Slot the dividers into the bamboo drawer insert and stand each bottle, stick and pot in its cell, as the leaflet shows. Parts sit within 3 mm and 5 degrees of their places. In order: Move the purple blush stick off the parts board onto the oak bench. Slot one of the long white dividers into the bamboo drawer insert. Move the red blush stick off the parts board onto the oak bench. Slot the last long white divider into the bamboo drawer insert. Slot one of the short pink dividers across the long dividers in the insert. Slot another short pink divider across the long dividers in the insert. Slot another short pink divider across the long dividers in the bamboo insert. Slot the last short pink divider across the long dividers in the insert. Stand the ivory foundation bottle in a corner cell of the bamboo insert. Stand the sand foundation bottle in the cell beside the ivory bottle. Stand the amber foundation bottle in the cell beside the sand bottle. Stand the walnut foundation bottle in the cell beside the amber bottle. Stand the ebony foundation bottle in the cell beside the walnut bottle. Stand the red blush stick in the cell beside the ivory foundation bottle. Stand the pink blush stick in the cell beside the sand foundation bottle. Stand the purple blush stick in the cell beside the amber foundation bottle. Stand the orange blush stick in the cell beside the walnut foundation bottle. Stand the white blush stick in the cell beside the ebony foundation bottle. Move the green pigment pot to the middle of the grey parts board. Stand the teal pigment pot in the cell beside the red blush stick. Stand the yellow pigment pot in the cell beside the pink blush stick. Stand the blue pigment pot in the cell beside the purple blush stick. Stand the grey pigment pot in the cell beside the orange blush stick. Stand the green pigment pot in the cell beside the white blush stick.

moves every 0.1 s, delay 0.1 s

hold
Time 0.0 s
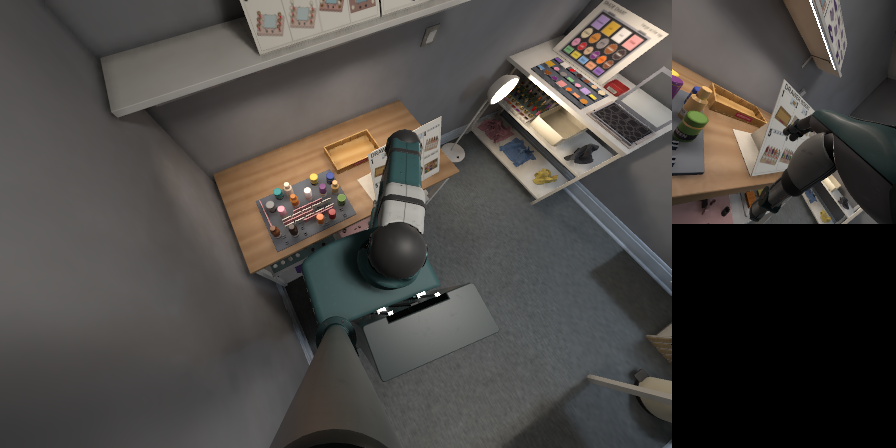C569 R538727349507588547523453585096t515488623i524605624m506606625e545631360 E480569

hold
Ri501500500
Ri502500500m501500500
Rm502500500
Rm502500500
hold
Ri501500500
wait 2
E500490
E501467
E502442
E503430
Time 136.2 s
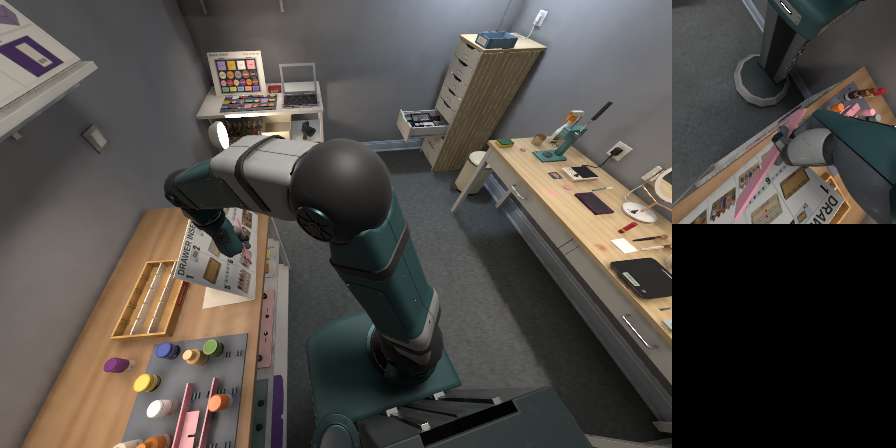C553 R427634337479580557528560425000t540573597i520542617m506540564e498539290 E486553

B561500497
B565500498
R500500501 B565500498
B564500498
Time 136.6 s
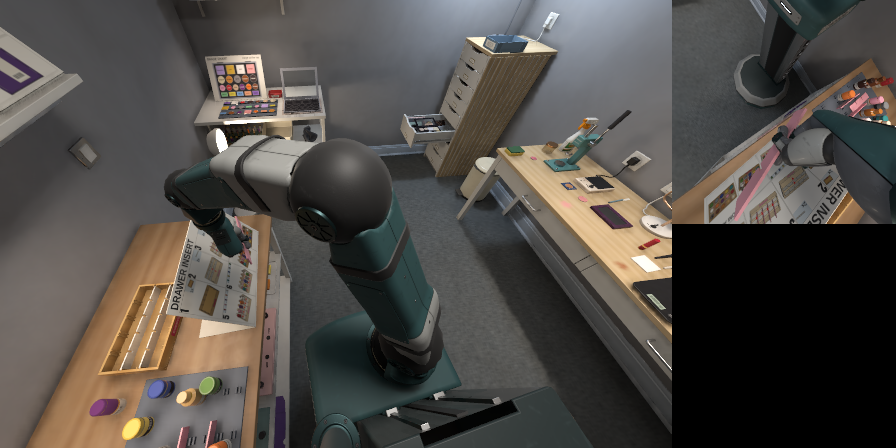C553 R427634337479580556528560425000t540573597i520542617m506540564e499539289 E486553

B560500498
B554500498
B547500498
B538499498
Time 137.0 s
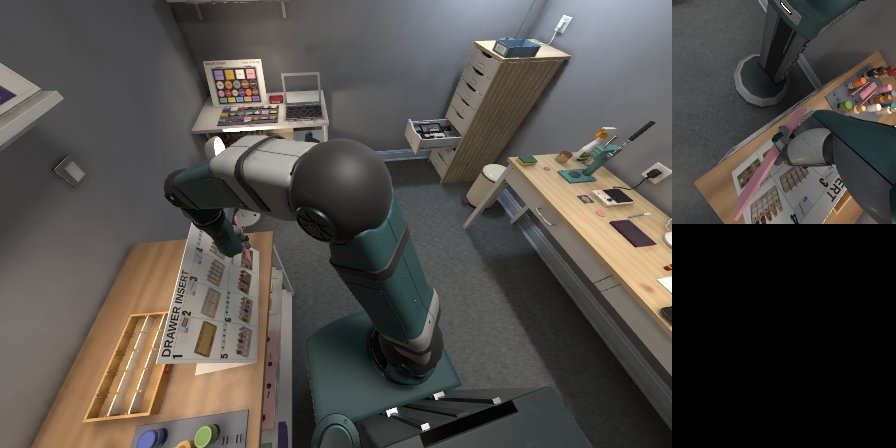C553 R427634337479580556528560425000t540573597i520542617m506540564e499539289 E486553

B527499498
B515500500
B506500504
B502500510
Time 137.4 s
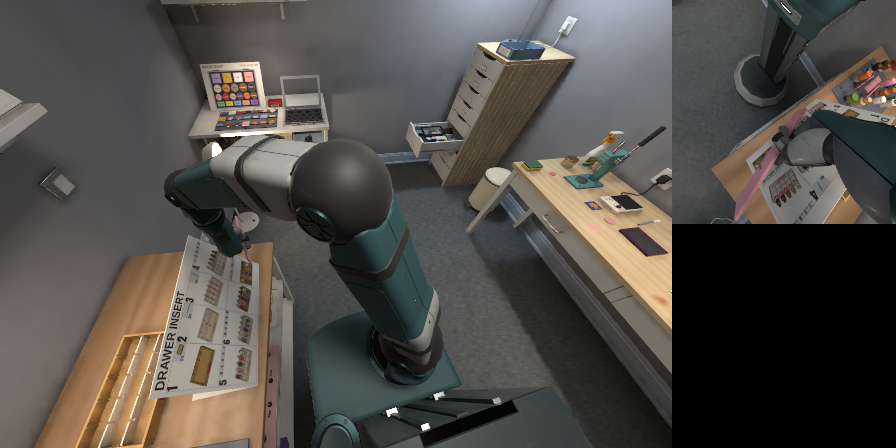C553 R427634337479580556528560425000t540573597i520542617m506540564e499539288 E486553

B503500520
R499500500 B505500530
B508500540
B510500548
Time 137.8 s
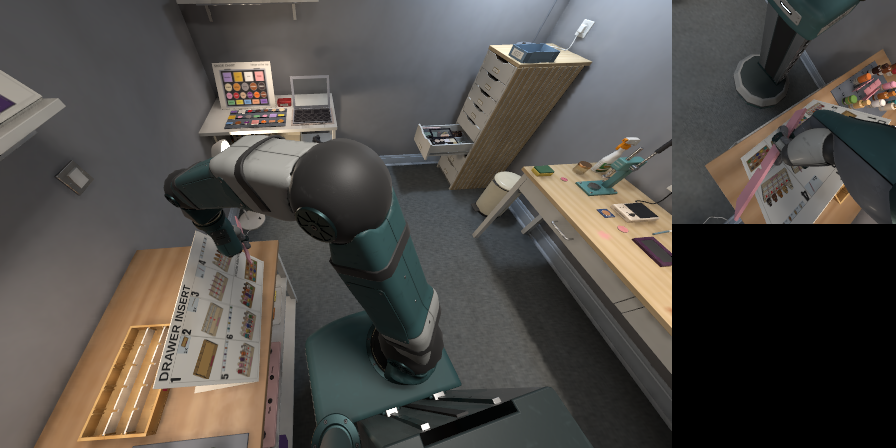C553 R427634337479580556528560425000t540573597i520542617m506540564e498539289 E486553

R500500499 B511500556
B512500563
B513501569
B515501574
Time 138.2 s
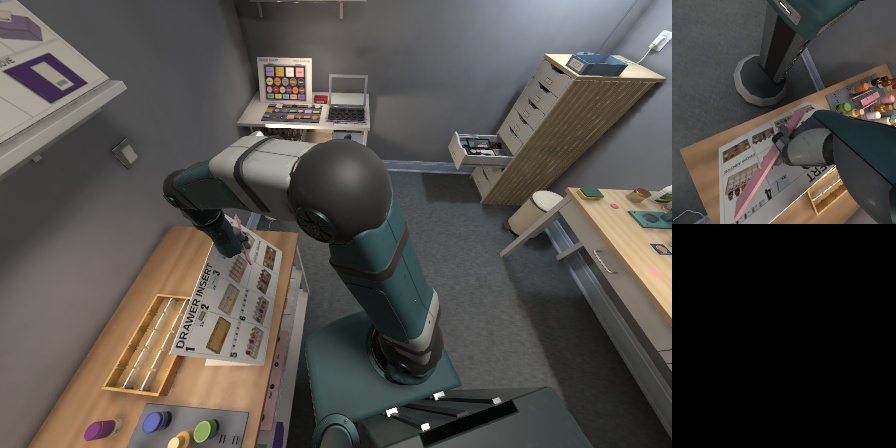C553 R427634337479580556528560425000t540573597i520542617m506540564e498539289 E486553

B516501577
R500500500 B516501578
B515501580
B515501579
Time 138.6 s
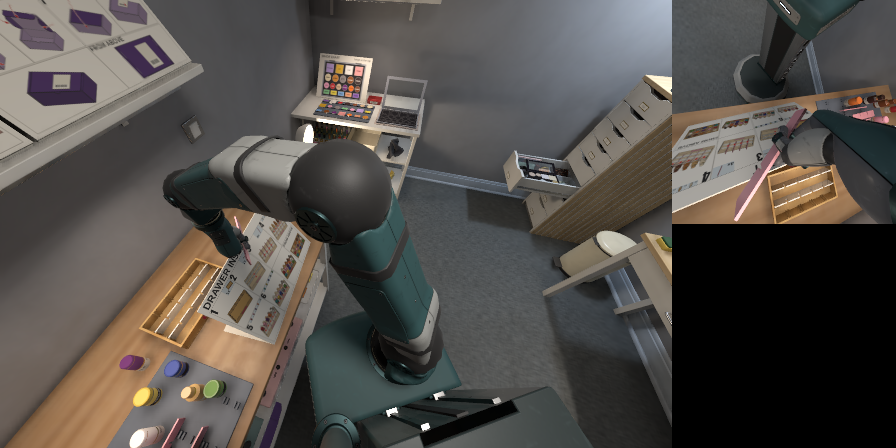C553 R427634337479580556528560425000t540573597i520542617m506540564e498539289 E486553

B515501576
B515501572
B514501568
B512501561
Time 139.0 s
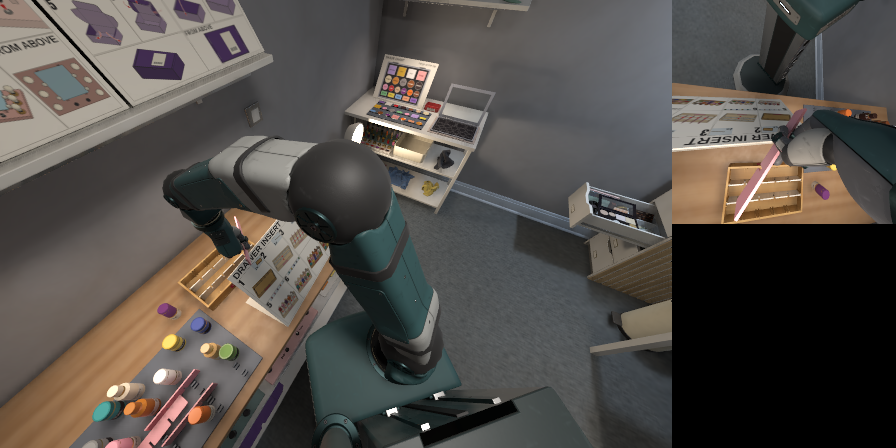C553 R427634337479580556528560425000t540573597i520542617m506540564e498539289 E486553

B510501554
B509500545
R501500501 B507500536
B505500527
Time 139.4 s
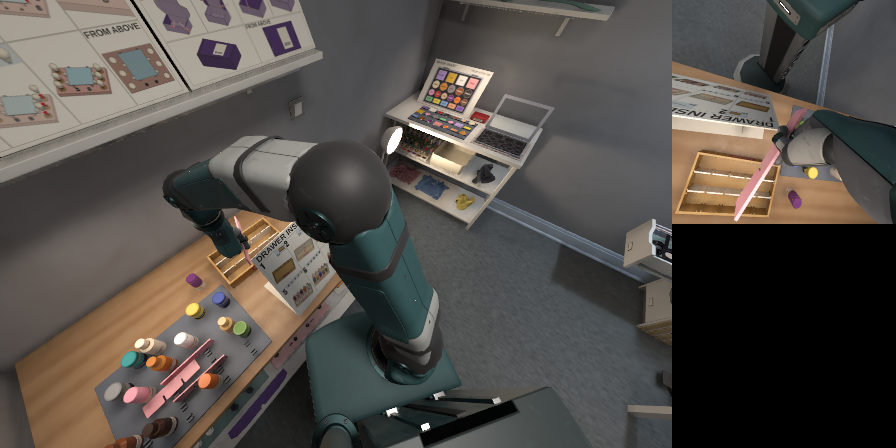C553 R427634337479580556528560425000t540573597i520542617m506540564e498539289 E486553

B503500517
R501499500
hold
hold
